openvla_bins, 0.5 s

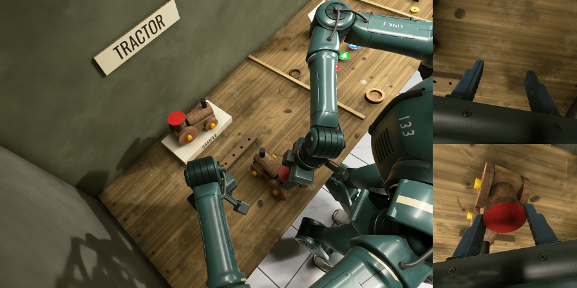R 199 85 745, -11 42 90, -26 86 -43, 56. L 6 158 709, 15 48 87, -75 63 -22, 58. Base. Camera 827, -16 -48 -86

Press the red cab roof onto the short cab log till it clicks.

128 128 128 128 128 128 165 128 128 128 128 128 128 135 128 128 128
